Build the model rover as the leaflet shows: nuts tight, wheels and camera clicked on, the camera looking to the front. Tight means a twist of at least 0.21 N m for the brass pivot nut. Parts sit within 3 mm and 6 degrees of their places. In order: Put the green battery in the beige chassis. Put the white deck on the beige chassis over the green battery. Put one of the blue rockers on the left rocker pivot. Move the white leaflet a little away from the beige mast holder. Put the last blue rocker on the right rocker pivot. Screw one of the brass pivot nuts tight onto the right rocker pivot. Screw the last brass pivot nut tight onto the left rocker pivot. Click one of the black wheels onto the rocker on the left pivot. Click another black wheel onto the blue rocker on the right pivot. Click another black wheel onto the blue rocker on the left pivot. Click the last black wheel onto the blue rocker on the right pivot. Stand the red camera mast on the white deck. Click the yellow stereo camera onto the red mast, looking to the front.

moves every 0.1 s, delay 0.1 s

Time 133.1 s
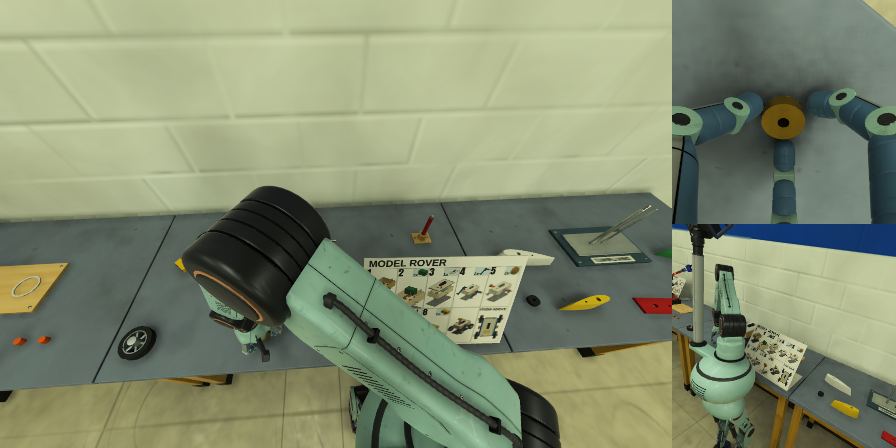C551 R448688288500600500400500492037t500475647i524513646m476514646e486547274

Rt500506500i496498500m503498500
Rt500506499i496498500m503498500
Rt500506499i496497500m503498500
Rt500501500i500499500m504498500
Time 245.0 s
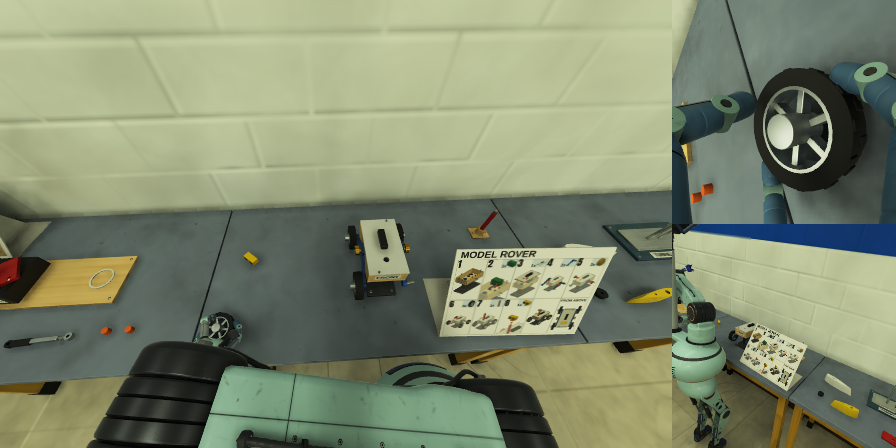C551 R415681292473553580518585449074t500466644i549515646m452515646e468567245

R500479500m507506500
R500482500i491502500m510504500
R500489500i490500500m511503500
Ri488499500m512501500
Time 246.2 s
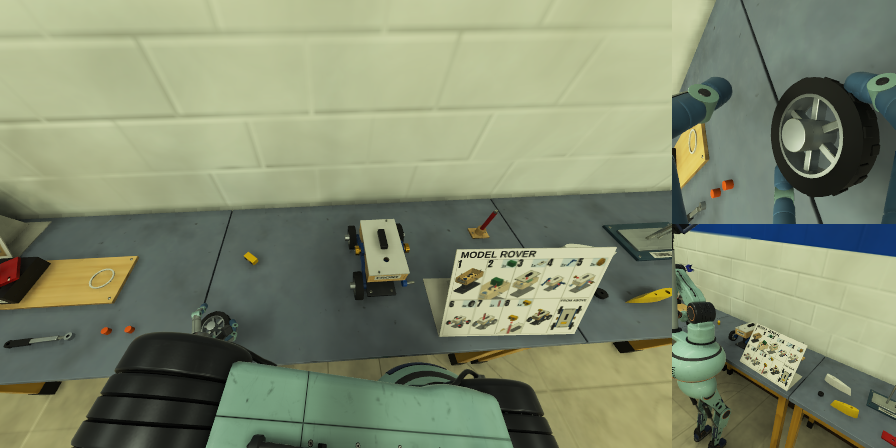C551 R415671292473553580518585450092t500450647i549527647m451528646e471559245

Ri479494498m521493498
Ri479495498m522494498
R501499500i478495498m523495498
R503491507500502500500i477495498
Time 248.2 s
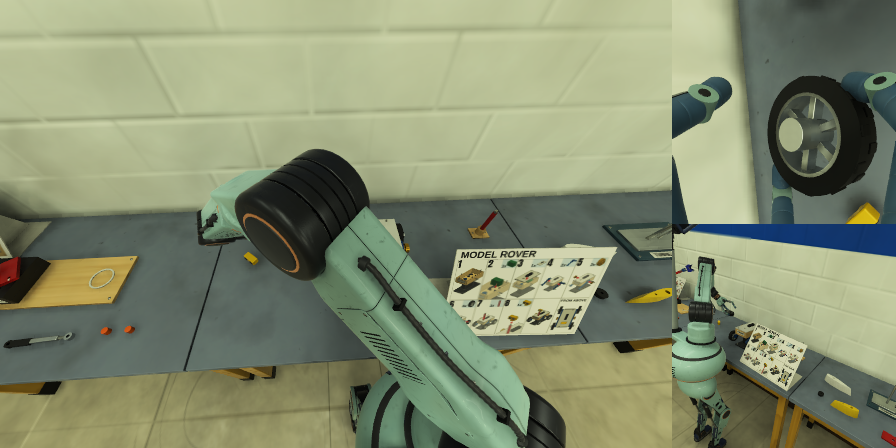C551 R474642358550573547447569450089t500450647i548525646m452525646e500543288

R546481528494520505500m537494493
R546481525494519505500i462494492m538494492
R546480524495519505500i461494492
R545479522495518506500m539493492
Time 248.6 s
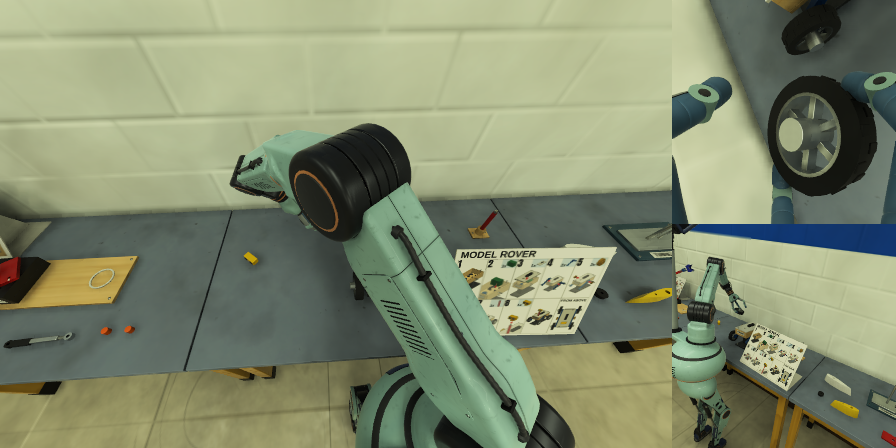C551 R492635368555579527431561461089t500450647i548525646m452525646e509542295

R545479520495517507500i460493491m540493491
R545479518495517507500i459493491
R546480516495516507500i458493490m541493490
R547482514494515508500m542493490
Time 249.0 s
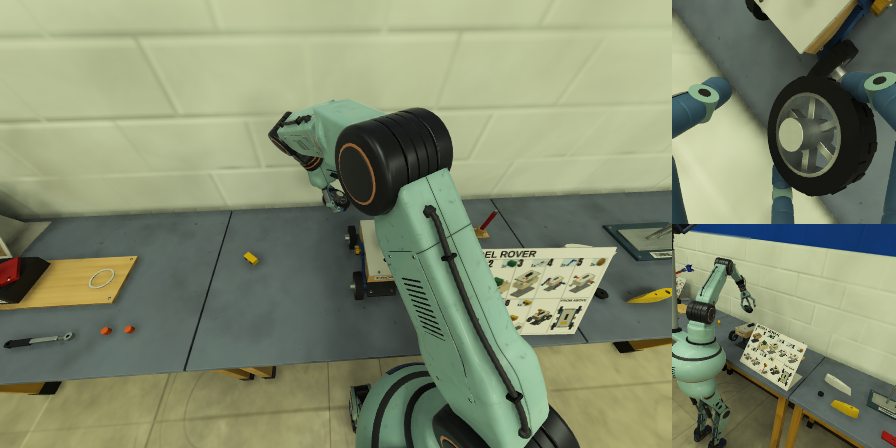C551 R511626377551586506417551477089t500450647i548525646m452525646e521541302

R548485512494515508500i457493490m543493490
R549490508493514508500i456493489m543493489
R549495505492513508500m544493489
R549503501490512508500i455493489
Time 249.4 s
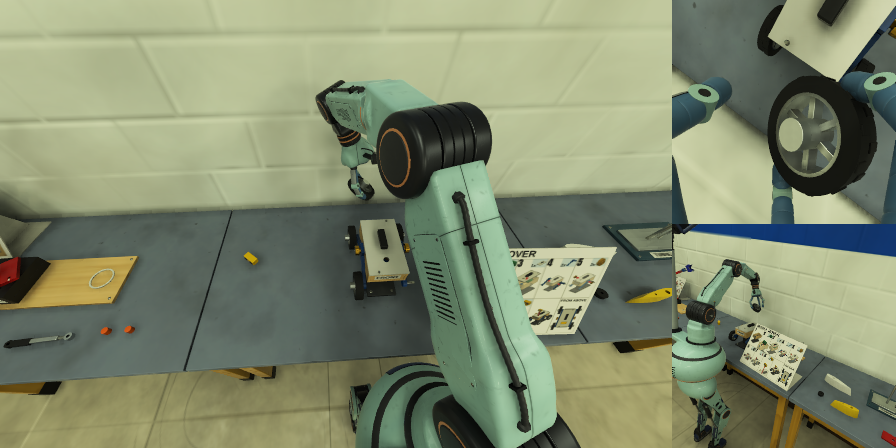C551 R534619381537592485407537494089t500450647i548525646m452525646e537542309

R548510497489512509500i455493488m545493488
R547518492487511509500i454493488m546493488
R544524489486509509500
R541530485486508509500i453493488
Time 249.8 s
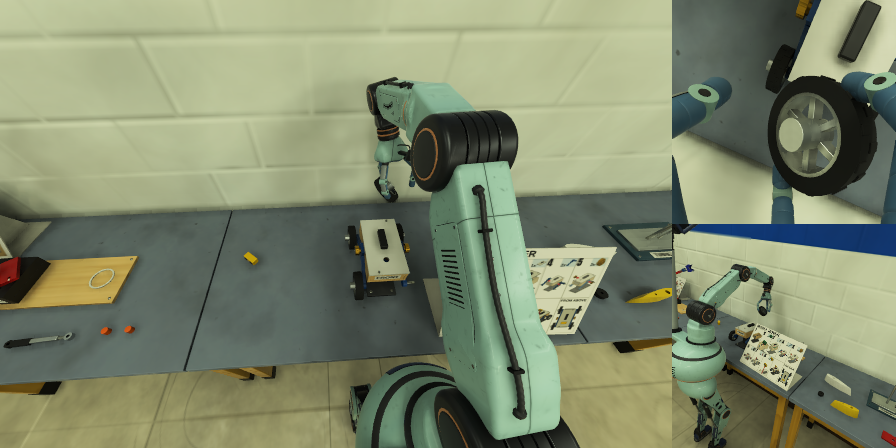C551 R552623379523592467403526505089t500450647i548525646m452526646e547547315

R537533482486508509500m547493488
R533535479485507509500i453494488
R531537477485507510500
R528537475486506511500
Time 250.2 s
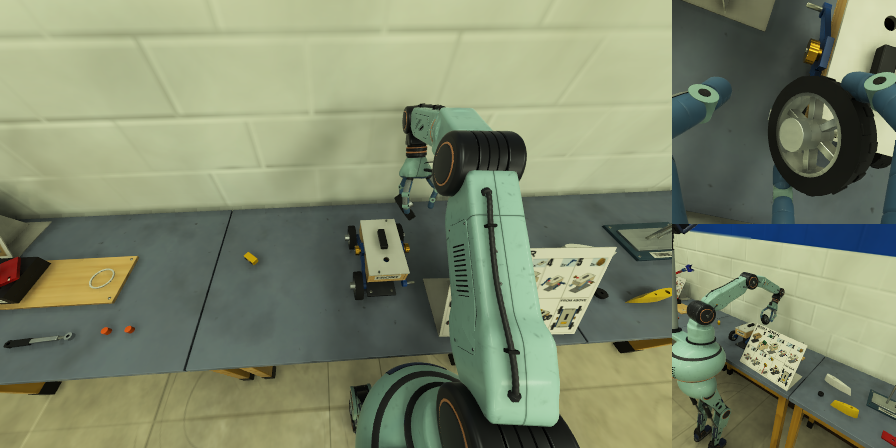C551 R570639369503582444402512513089t500450647i548526646m453526646e563561323

R525537472486506511500
R522537470486507511500
R519536469487507512500i452495488m547493488
R517536466487506512500i452495487
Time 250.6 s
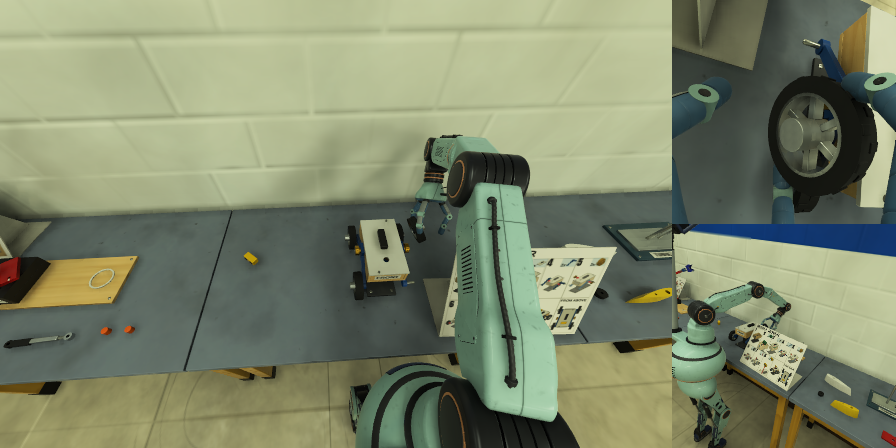C551 R580655356483568428402499522089t500450647i548526646m453526646e575574325

R514535464487506512500m547494487
R510534463488507512500
R506530465490506511500m548494487
R502526467492505509500
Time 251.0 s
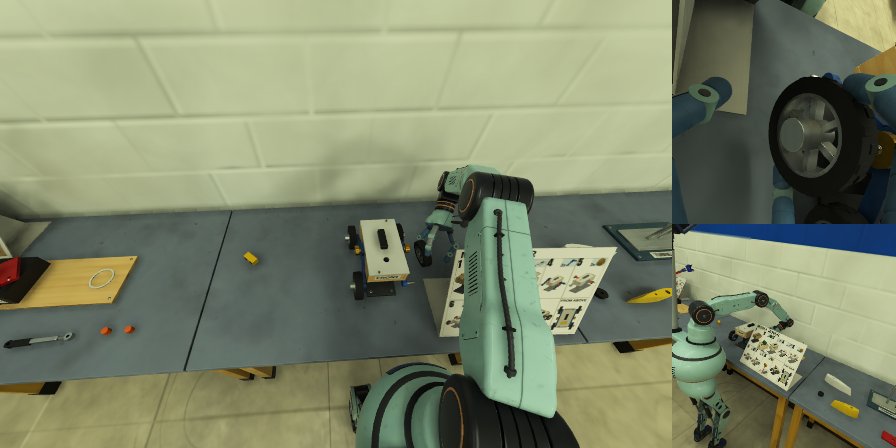C551 R584669340465549420407486533090t500450647i547527647m452526646e585585325

R499521469494505507500
R496516474496503505500i452494487
R494511480498502503500m548495487
R496505489499501501500
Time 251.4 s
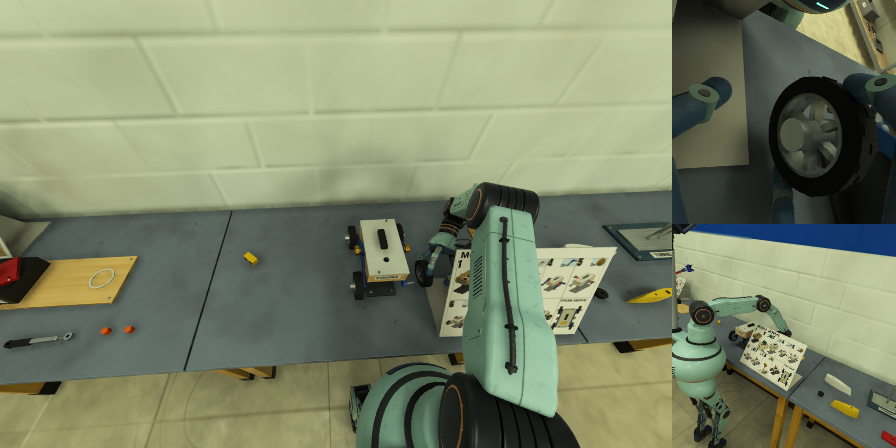C551 R583677329456539419410480539090t500450647i547527647m452526646e588588325

hold
hold
R498500497500500501500
R496500495500501501500
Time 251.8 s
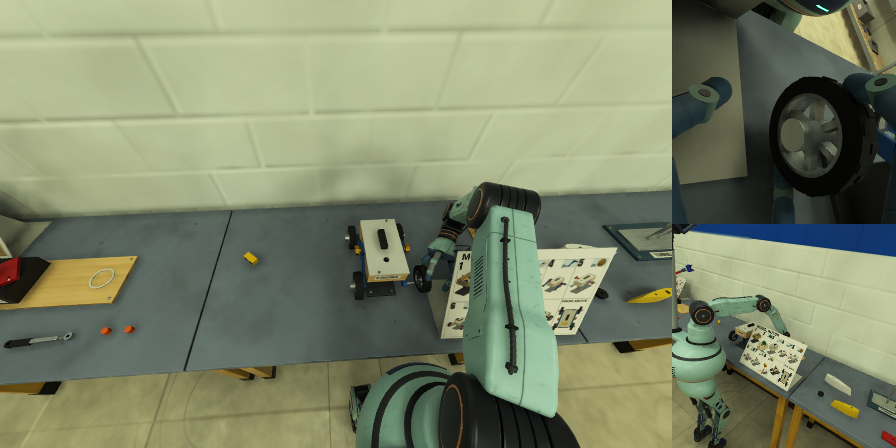C551 R582678326455538419411480540090t500450647i547527647m453527646e588588324

R495499494500502501500
R495499494500502502500m548495487
R494499494500502502500
R495499495500502501500
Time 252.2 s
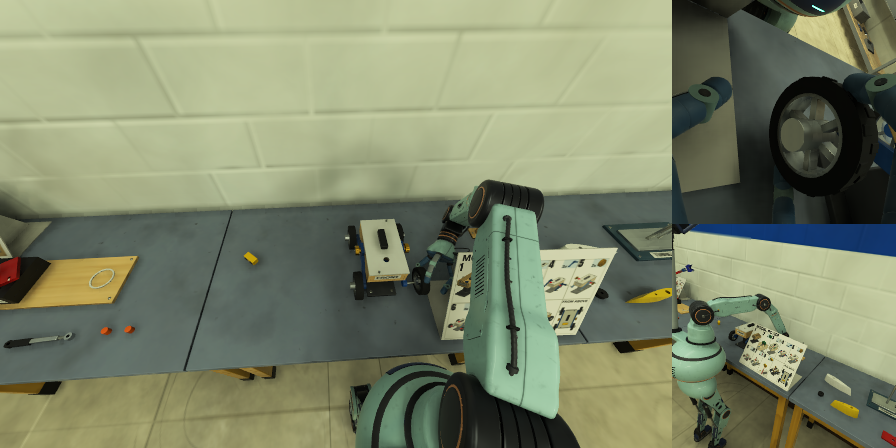C551 R580678324453537420412478542090t500450647i547527647m453527646e588586324

R497499497
R499500499
hold
hold
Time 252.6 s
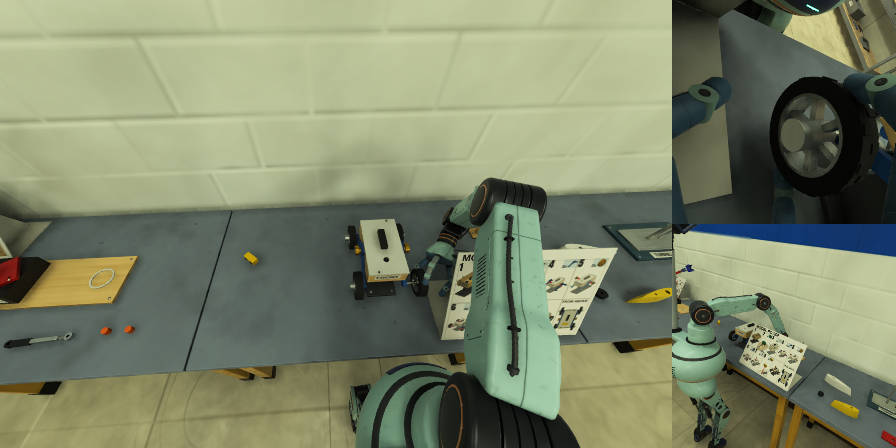C551 R579678322451536421413478543090t500450647i548527647m453527646e588584324

R499500500
R498500501i451495487
R497500501
R496500500
R496499500
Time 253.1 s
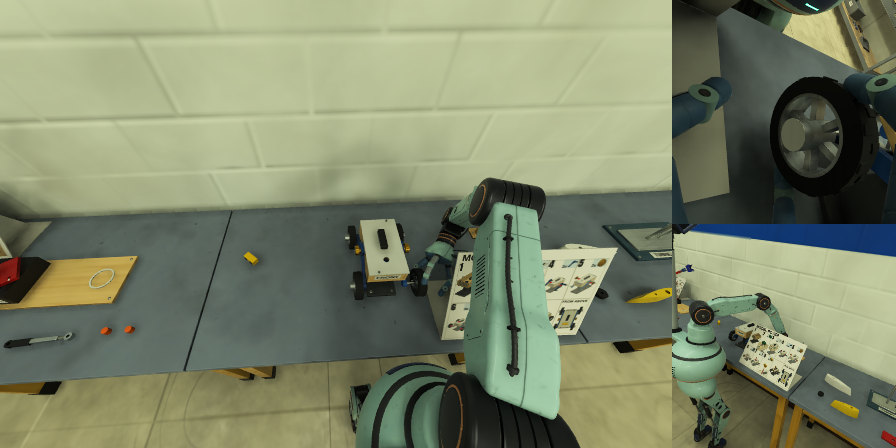C551 R578678322451536421413478543090t500450647i548528647m453527646e588584324

R496499500
R496500500
R497500500
R498500500i452493487
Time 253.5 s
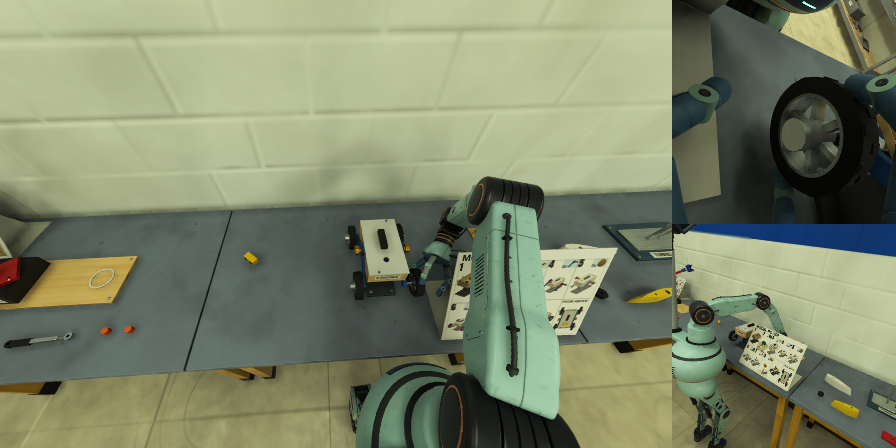C551 R576678322451536421413478543090t500450647i548528647m453527646e587584324

hold
hold
hold
R498500500
R495500500
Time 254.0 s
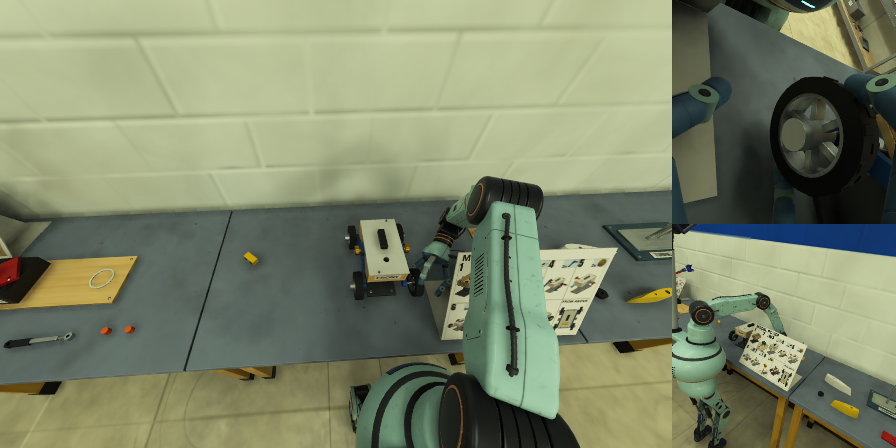C551 R575678322451536421413478543090t500450647i548528647m453527646e586584324

R493500499
R493500499
R494500500m548494487
R494500500
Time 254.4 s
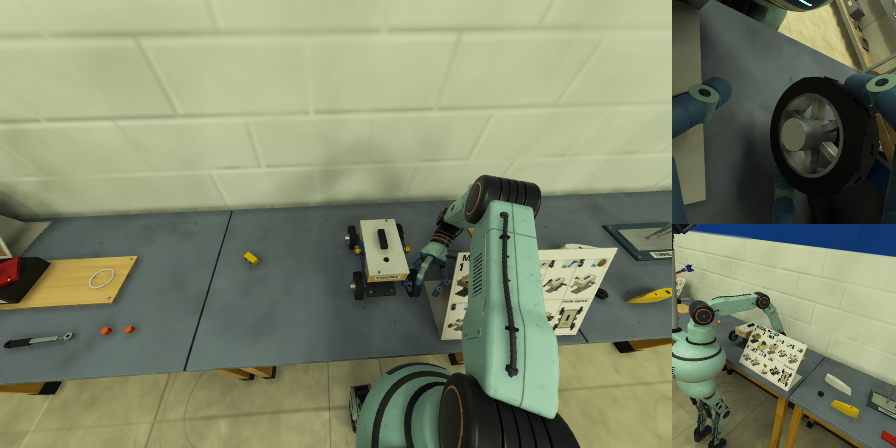C551 R573678322451536420413478543090t500450647i548528647m453527646e585583325

R494500500
R495500500
R494500500
R493500500
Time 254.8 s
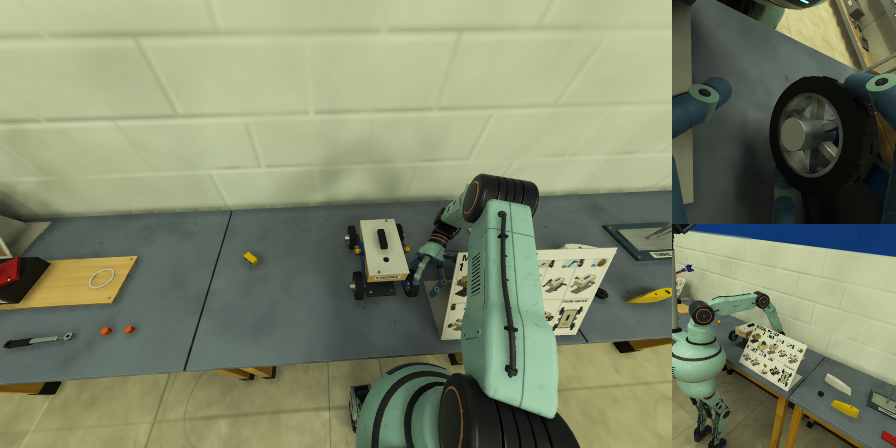C551 R571678322451536421413478543090t500450647i548527647m453527646e584583325

hold
R495500499
Ri451496487
Rm548497487
Ri451497487
R498500499m548498487
R500500499i450497487
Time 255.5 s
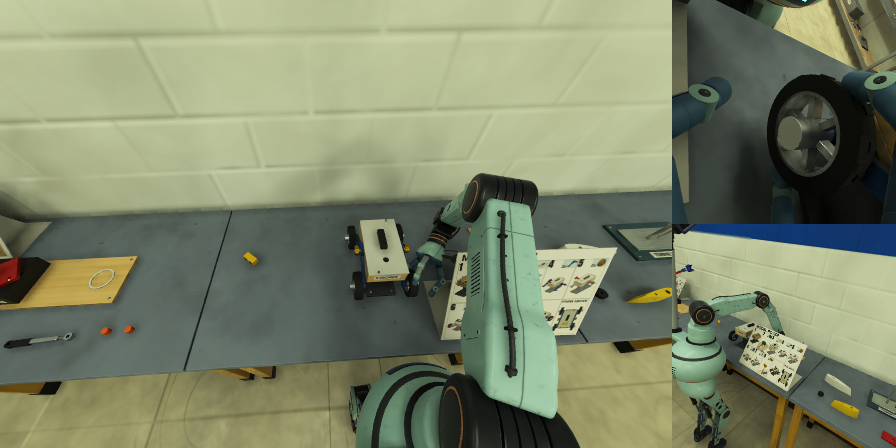C551 R570678322451536421413478543089t500450647i548525646m453525646e583582325

R501500499i450497487m549498487
R503500500
Ri450497486
R501500500m549496486
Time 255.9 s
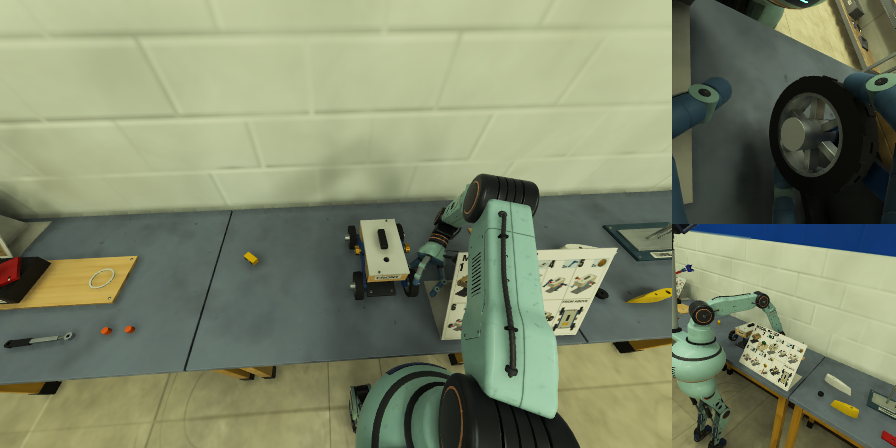C551 R571678322451536421413478543090t500450647i548528647m453528647e584583325

Ri450495486
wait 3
R501500501i451494486m549494486
hold
Ri451493487m548494487
Rm548493487
hold
Ri451492487
Rt500491500i457497491m541497491
R499500500t500485500i462500494m536501494
R498500500i463501495m535501495
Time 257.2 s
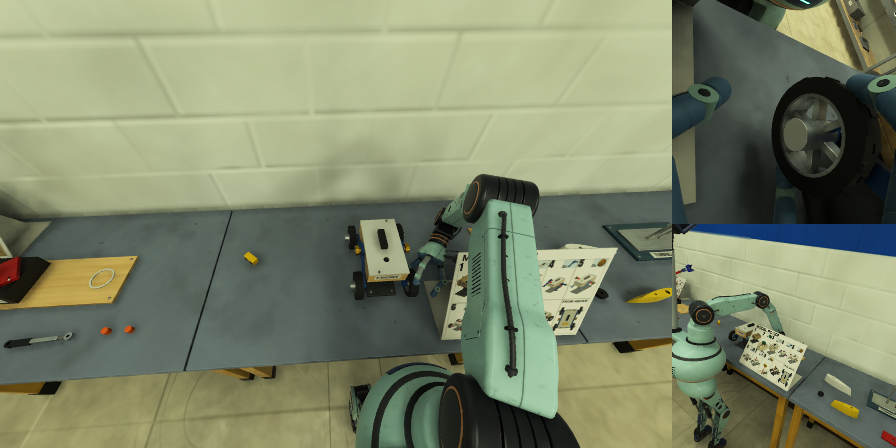C551 R572678322452536420412478543093t500448647i548529647m453529647e584583325

Ri465501495m533502496
Ri466501496m532502497
Ri467501496m530502497
R498500501i469502497m529503497
R498500500i470502497m527503497
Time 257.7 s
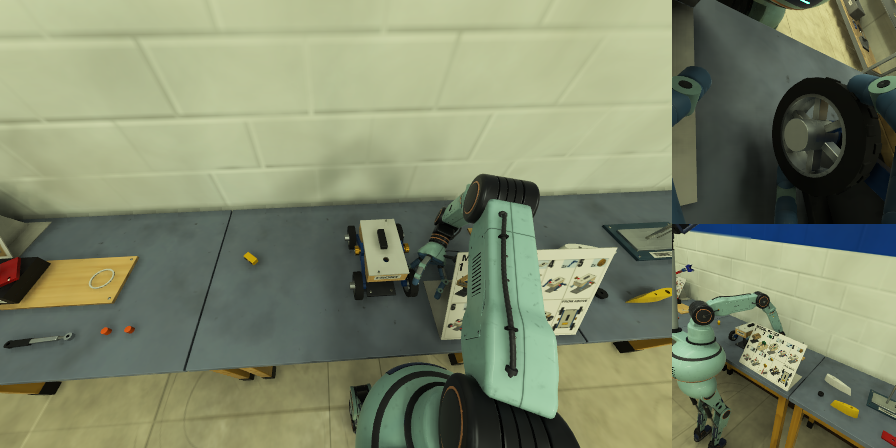C551 R572678322452537421413478543103t500435647i548531648m452531648e584583325

Ri472502497m525504498
Ri473502497m524504498
Ri475503498m522504498
Ri476503498m521504498
Ri478503498m519505499
Ri479503498m517505499
Ri481503499m516505499
Ri482504499m514505499
Ri484504499m513506499
Ri485504499m511506499
Ri487504499m510506499
Ri488504499m508506499
Ri490504499m507506499
R498500501i491504499m506505499
Ri493504500m505505500
Ri494504500m504505500
Ri495504500m503505500
Ri496504500
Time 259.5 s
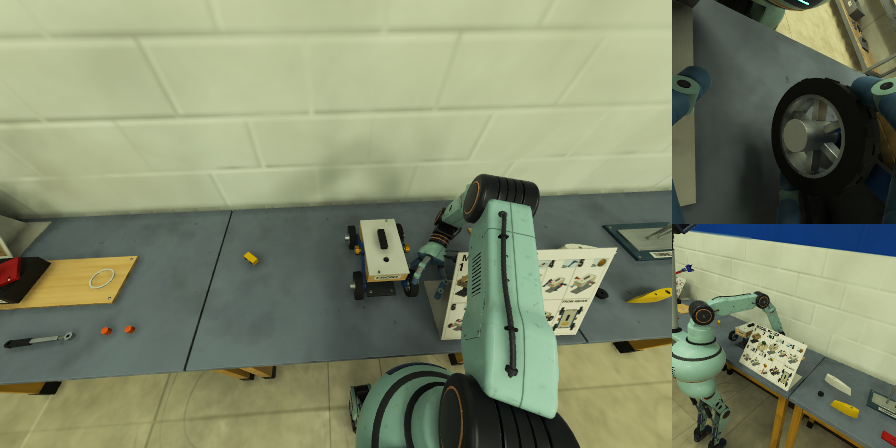C551 R571678322452536420413478543108t500435647i549534647m450536647e584583325

R501499503i497504500m501500500
R506495512i498504500m500499500
R513490523i501499500m499498500
R518486534502501499500i503497500m495496500
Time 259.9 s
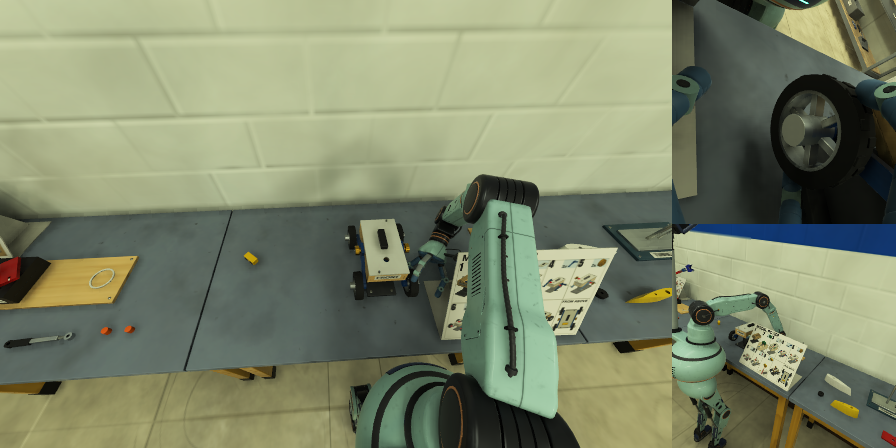C551 R573676326451537421413477543109t500435647i548539647m450537647e585584325

R519483543505502496500i506495500m494496500
R517482549510505492500i506496500
R517482552514508488500i505497500
R524482549516511485500
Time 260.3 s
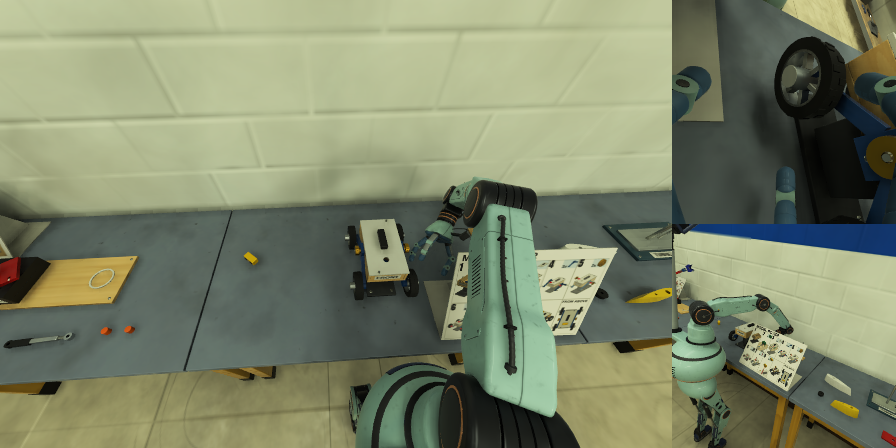C551 R581669345451549428413480545112t500435647i554533647m445533647e587586325

R533484545516513484500
R543487538515514483500
R549489532514514483500
R552489529513513483500
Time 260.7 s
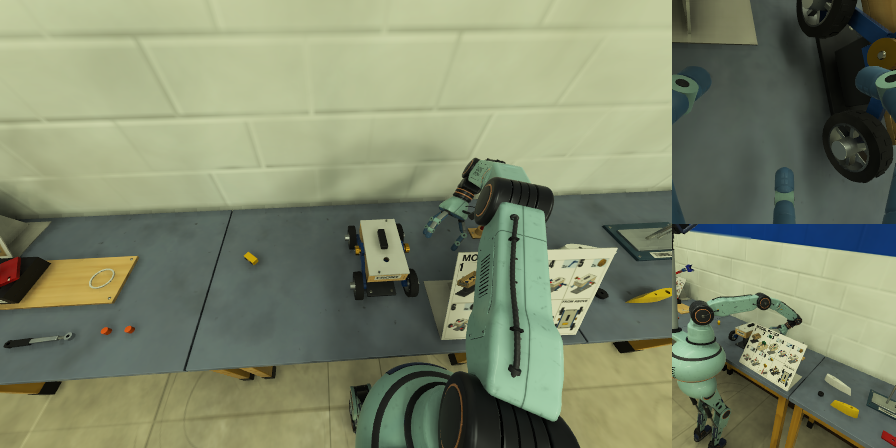C551 R597664364455574450419489558113t500435647i555532647m444533647e593582322

R552488528513511482500
R551486528513510482500
R551482527512510482500
R551478524512509483500
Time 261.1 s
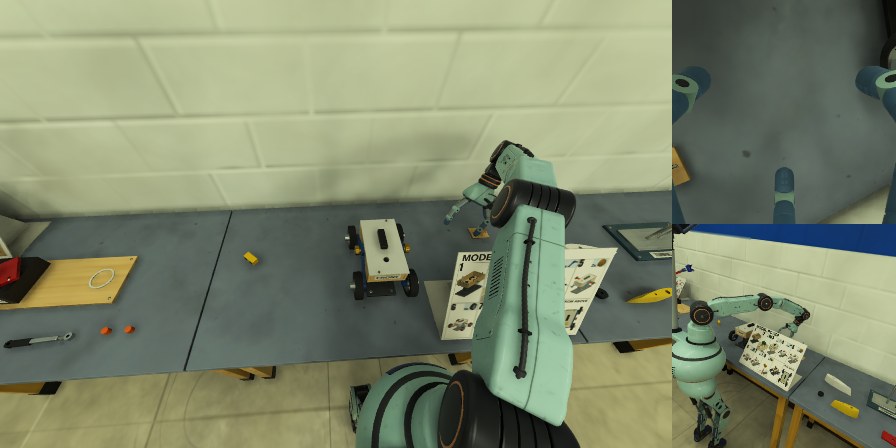C551 R617659375467589469426496568113t500435647i556532647m444533647e597582319

R550476521512509484500
R546476518512509485500
R543480514511509487500
R538486511509507489500
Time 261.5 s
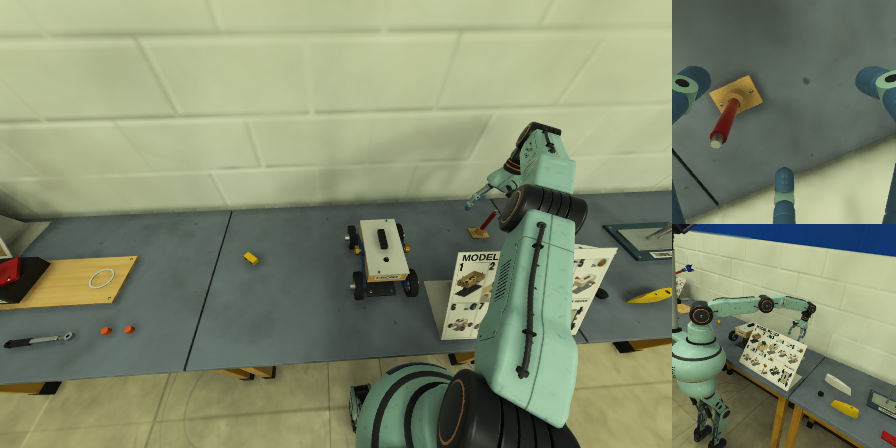C551 R640649385488599491437500578113t500435647i556532647m444533647e603583316

R531495509507506491500
R520506506505504494500
R510511503503502497500
R504508501
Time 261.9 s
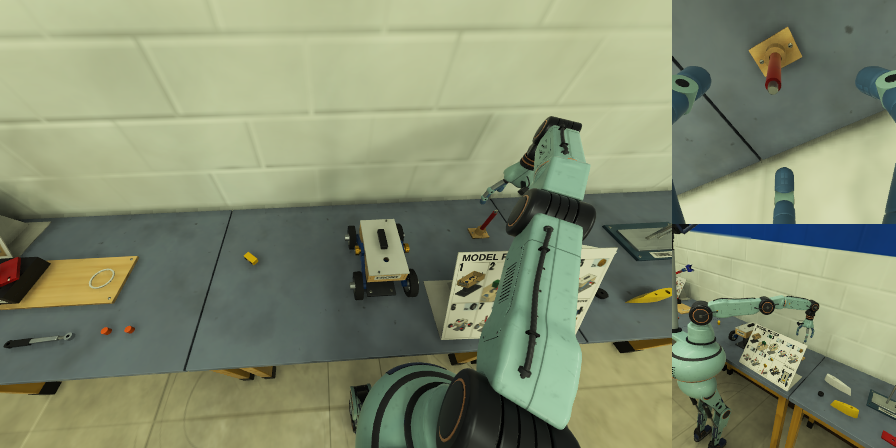C551 R652648388498600500443499582113t500435647i556532647m444533647e605584315

hold
hold
hold
R500508497500500499500t500510500i494497500m506496500
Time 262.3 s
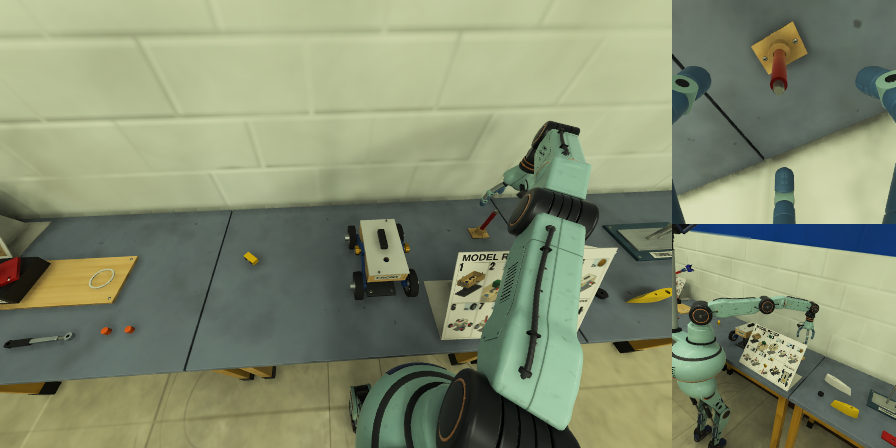C551 R652649389499600501443499582113t500435647i556532647m444533647e605584315

R499517494499501499500t500513500i491495500m509494500
R499521494499501499500i491495500m509494500
R500522496t500506500i491495500m509494500
R500519498t500503500i491495500m510495500
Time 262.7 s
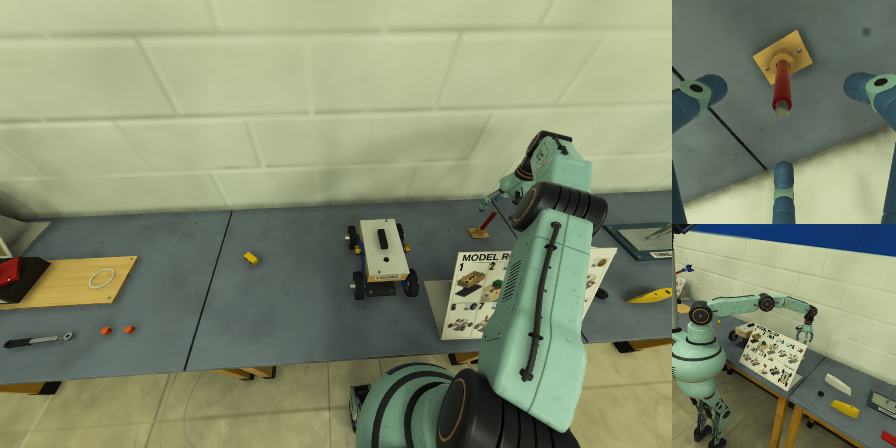C551 R652658386500600500444500583089t500448647i546527647m454526647e605580315

R500515499t500503500i491494500m510494500
R500512500t500505500i490494500m510494500
R500510500t500511500i489494500m511494500
R500505500t500512500i489494500m511494500
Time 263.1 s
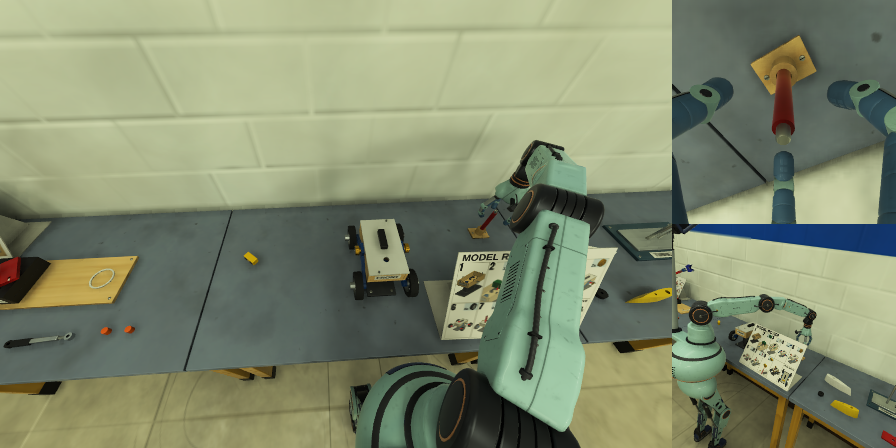C551 R652663386500600499444501583067t500454647i535520647m466520647e605582315

Rt500512500i488494500m511494500
Rt500512500i489494500m510494500
Rt500513499i494497499m505497499
Rt500504499i495496498m505497498
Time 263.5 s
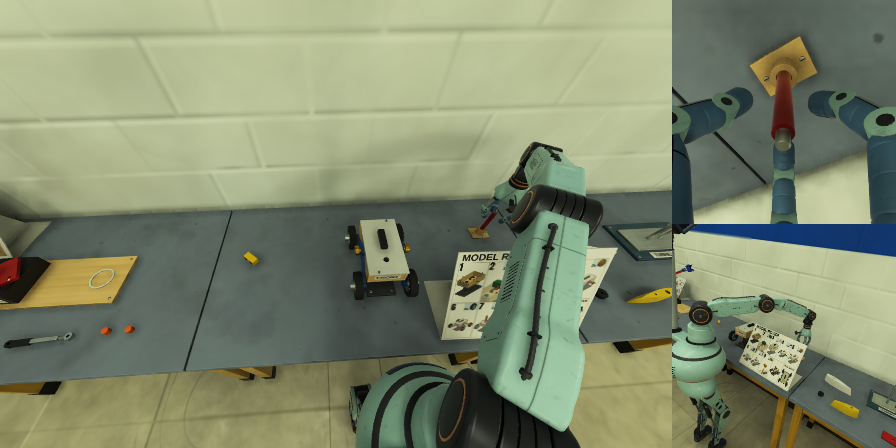C551 R652664386500600500444500583039t500470647i522513647m477513647e605582315

Rt500504500i495497500m505497500
Rt500504500
Rt500504500i496498500
Rt500505500i495497500m505497500
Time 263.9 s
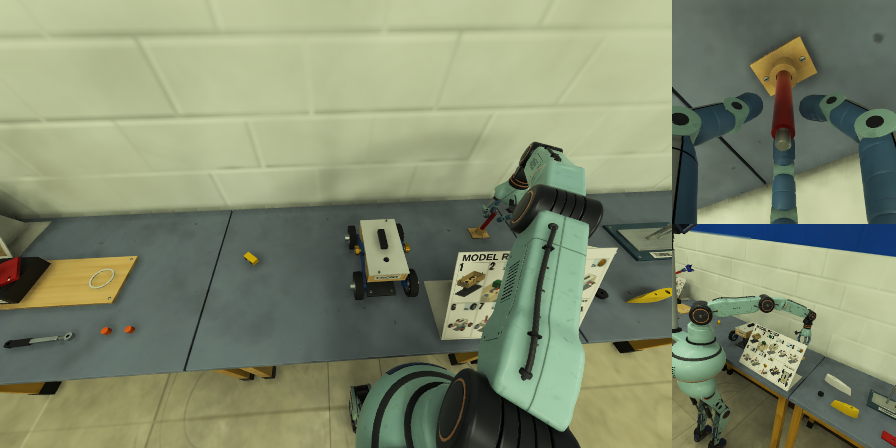C551 R652664386500600500444500583028t500475646i518510647m482511647e605582315

Rt500504501i495497500m505497500
Rt500504501i495497500m505497500
Rt500505500i495497500m505497500
Rt500506500i495497500m505497500
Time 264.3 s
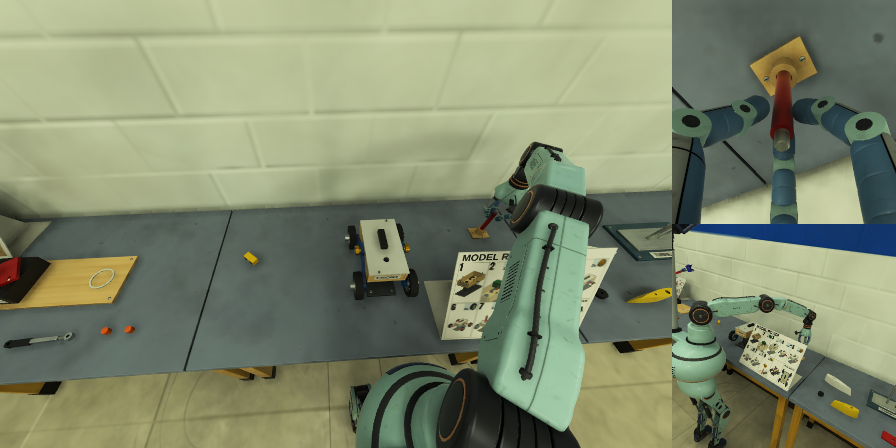C551 R652664386500600500444500583016t500480647i512507647m487507647e605582315

Rt500506500i495497500m505497500
Rt500502499i498499498m503498498
Rt500504497i494496496m507496496
Rt500508495i490494493m511494493
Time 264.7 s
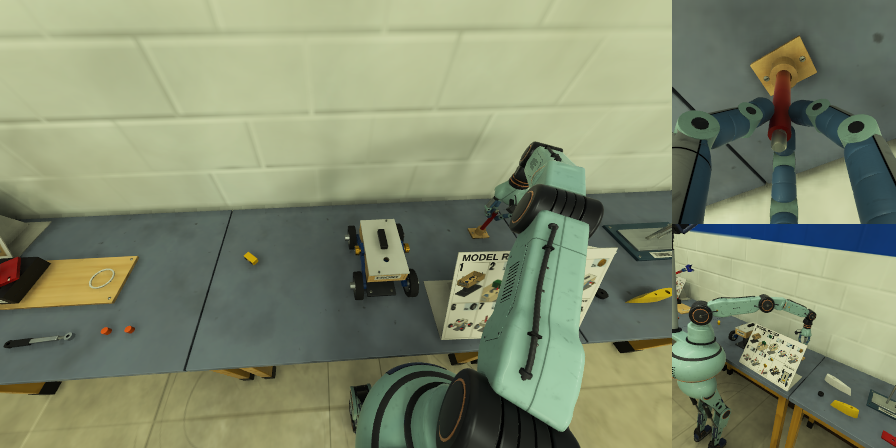C551 R652664386500600500444501583012t500483647i511506647m489506647e605582315

Rt500509495i488493493m512493493
Rt500509496m511493493
hold
hold
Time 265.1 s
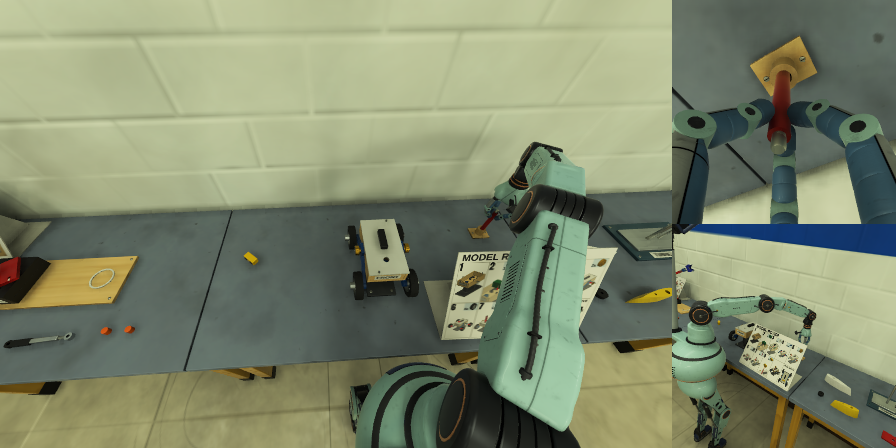C551 R652664386500600500444500583010t500483646i510506646m490506646e605582315

hold
hold
R500494500
R500488500
R500483500
